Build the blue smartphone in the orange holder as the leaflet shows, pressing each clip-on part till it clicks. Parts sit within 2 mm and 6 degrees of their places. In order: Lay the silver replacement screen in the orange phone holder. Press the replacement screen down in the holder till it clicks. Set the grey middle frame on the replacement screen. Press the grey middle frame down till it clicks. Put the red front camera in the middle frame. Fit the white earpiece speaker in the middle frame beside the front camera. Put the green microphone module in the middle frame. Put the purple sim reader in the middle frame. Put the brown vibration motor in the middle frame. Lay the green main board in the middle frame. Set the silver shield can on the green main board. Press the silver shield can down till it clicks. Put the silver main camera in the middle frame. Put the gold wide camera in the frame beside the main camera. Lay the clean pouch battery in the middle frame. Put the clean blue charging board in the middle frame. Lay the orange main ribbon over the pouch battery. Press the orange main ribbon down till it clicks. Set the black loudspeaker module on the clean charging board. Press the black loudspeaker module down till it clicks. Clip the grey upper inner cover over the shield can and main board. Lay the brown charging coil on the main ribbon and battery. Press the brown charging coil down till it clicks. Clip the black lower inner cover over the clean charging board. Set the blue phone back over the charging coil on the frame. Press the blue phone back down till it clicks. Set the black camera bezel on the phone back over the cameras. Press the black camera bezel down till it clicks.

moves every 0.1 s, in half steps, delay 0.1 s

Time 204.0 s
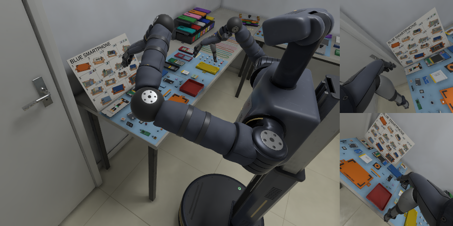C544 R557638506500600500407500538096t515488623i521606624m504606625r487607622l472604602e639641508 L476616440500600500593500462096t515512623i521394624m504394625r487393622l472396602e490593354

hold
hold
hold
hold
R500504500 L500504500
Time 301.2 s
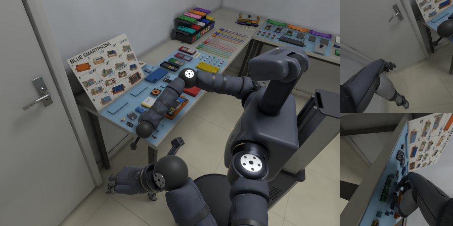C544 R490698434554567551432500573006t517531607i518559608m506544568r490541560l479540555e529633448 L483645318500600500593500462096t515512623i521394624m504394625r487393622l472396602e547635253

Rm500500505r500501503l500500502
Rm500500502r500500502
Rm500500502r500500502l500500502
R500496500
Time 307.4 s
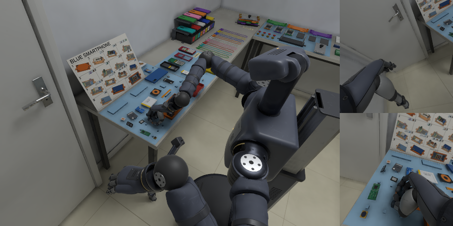C544 R489697433476593472423500564000t518535606i519556608m506544567r490541560l478540555e559638501 L483645319500600500593500462096t515512623i521394624m504394625r487393622l472396602e547635253

R490492500563500448500e412434398
R490498500572500438500e408448373
R492504499572500438500e416472361
R492510501568500443500i501497499e431500365
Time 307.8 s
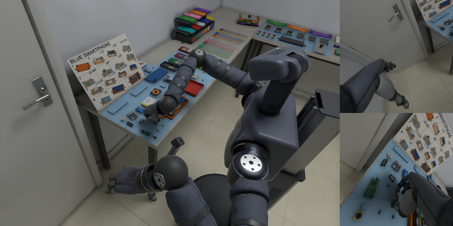C544 R489695435515597518423500564000t518535606i519556608m506544567r490541560l478540555e542626481 L483645318500600500593500462096t515512623i521394624m504394625r487393622l472396602e547635253

R494514501554500453500i501496498r500501500e452528396
R496516501536500468500t500503499i501495498m500500499r500501499l500500499e472546437
R498514502522498483500t499502500i500497499e485544468
R500510502l501500500e495530493
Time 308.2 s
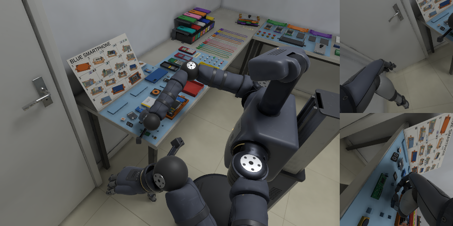C544 R489698436542576549424501564000t518534606i519555608m506544567r490541559l478540554e532630459 L483645318500600500593500462096t515512623i521394624m504394625r487393622l472396602e547635253

Rt500502499m500500501r500500501e501516506
R502504502
Re501514506
hold
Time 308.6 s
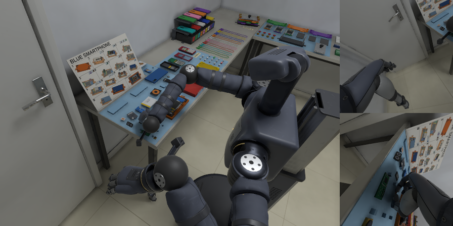C544 R489699437543574551423500564000t517534606i519555608m506544567r490542560l479540554e531635458 L483645318500600500593500462096t515512623i521394624m504394625r487393622l472396602e547635253

Re501516506
hold
hold
hold
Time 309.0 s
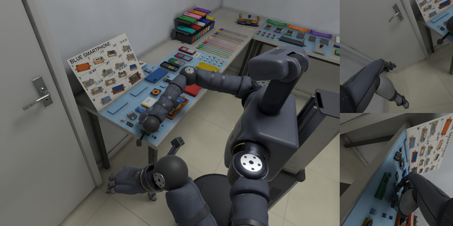C544 R489699437543574551423500564000t518534606i519555608m506544568r490542560l479540554e531638459 L483645318500600500593500462096t515512623i521394624m504394625r487393622l472396602e547635252

hold
Rt500501500i500499500
Rt500499500i500501500
Rt500498500i500502500
Rt500496500i500504500
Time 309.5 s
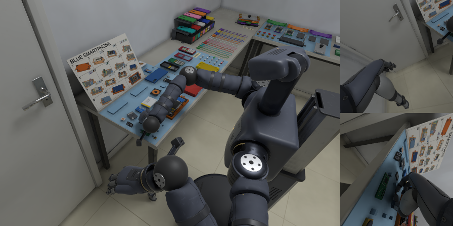C544 R489699437543574551423500564001t517534606i519556609m506544568r490542560l479540554e531638459 L483645318500600500593500462096t515512623i521394624m504394625r487393622l472396602e547635253

Rt500492500i499510499m500500502r500500502l500500502
Rt500495500m500499504
Rm500499505r500500503
Rm500500504l500500502
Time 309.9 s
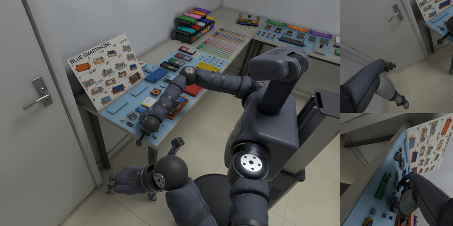C544 R489699437543574551423500564012t517527606i518565608m506543571r490541562l478540556e531638459 L483645318500600500593500462096t515512623i521394624m504394625r487393622l472396602e547635253

Rr500500502
R500498500498500502500r500500502l500500502
R498492502483496511500m500500501e510474529
R500488502465488524500r500499501l500499501e526460567
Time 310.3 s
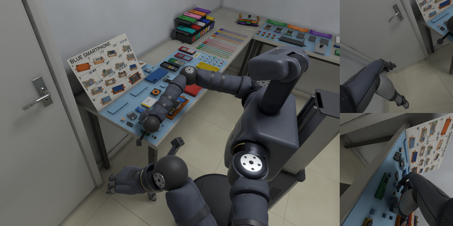C544 R489699436541576550423500563013t518527606i518566608m506544573r490541565l478540558e531637459 L483645318500600500593500462096t515512623i521394624m504394625r487393622l472396602e547635253

R503490504443482539500r500499501e552474613
R503494506430478547500l501499501e579504644
R503496506438480542500e582536629
R503502504454484531500
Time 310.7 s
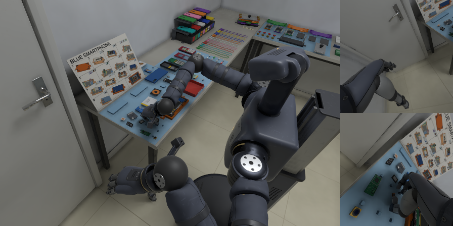C544 R488697436511598516414501551013t518527606i518566608m506544574r490540566l479539559e541633481 L483645319500600500593500462096t515512623i521394624m504394625r487393622l472396602e547635253

R500504502474492518500
R500504500
hold
hold
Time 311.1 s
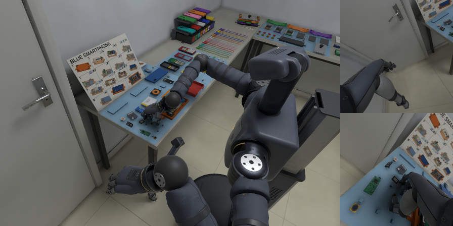C544 R487698436500600500411500546013t518527606i518566608m506544574r490540566l479539560e551639494 L483645318500600500593500462096t515512623i521394624m504394625r487393622l472396602e548635252

R500502500
hold
hold
hold
hold
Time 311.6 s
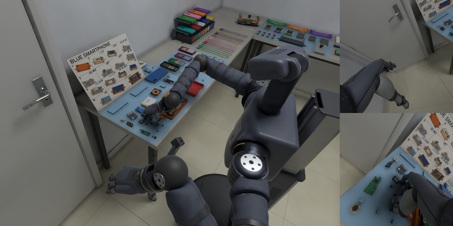C544 R487698435500600500412500547013t518527606i518566608m506544574r490540566l479539560e551639493 L483645318500600500593500462096t515512623i521394624m504394625r487393622l472396602e548635252

R504500501
R506502501500498500500
R504506501
R500508500
R500506500
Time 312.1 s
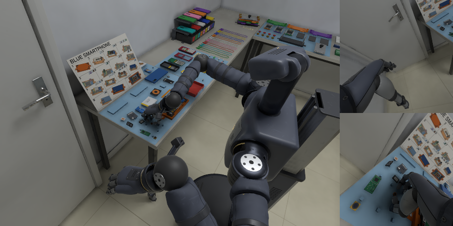C544 R488699436500600500411500546013t518527606i518566608m506544574r490540566l479539560e551639494 L483645318500600500593500462096t515512623i521394624m504394625r487393622l472396602e548635252

hold
hold
hold
Rt500505500i500495500
hold
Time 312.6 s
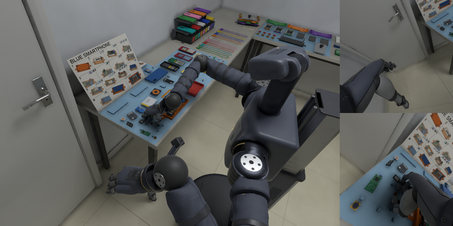C544 R488700436500600500411500546013t518527606i518566608m506544574r490540566l479539560e551640494 L483645318500600500593500462096t515512623i521394624m504394625r487393622l472396602e548635252

Ri500495500
Rt500502500i501495500
Ri501495500
Rt500502500i501495500
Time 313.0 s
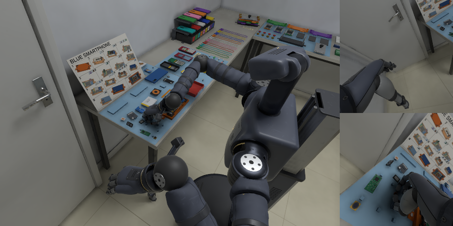C544 R488700436500600500411500546004t518533606i518560608m506544574r490540566l479539560e551640494 L483645318500600500593500462096t515512623i521394624m504394625r487393622l472396602e548635252

Rt500503500i500495500
Rt500504500i500495500
Ri500495500
Rt500501498i500498498
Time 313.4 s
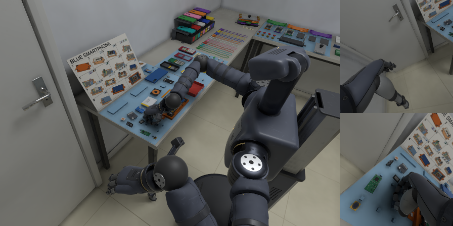C544 R488700436500600500411500546000t517534607i519555609m506544574r490540566l479539560e551640494 L483645318500600500593500462096t515512623i521394624m504394625r487393622l472396602e548635252

Rt501503497i501497497m500500497r500500497l500500498
hold
Rt500505498i501495498m500500497r500500497l501500497
Rm500500497r500500497
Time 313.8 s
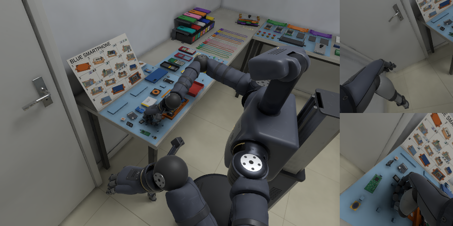C544 R488700436500600500411500546000t518534606i519555608m507544571r490540563l479539558e551640494 L483645318500600500593500462096t515512623i521394624m504394625r487393622l472396602e548635252

Rm500500497l501501498
Rm500500497r500500497l500500498
hold
Rm500500497r500501498l500501498
hold
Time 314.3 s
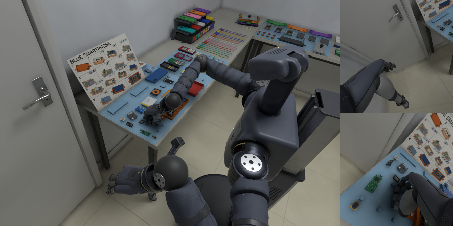C544 R488700436500600500411500546000t517534607i519555608m507544568r490540560l479539555e551640494 L483645318500600500593500462096t515512623i521394624m504394625r487393622l472396602e548635252

hold
hold
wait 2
R500496500
R500490500
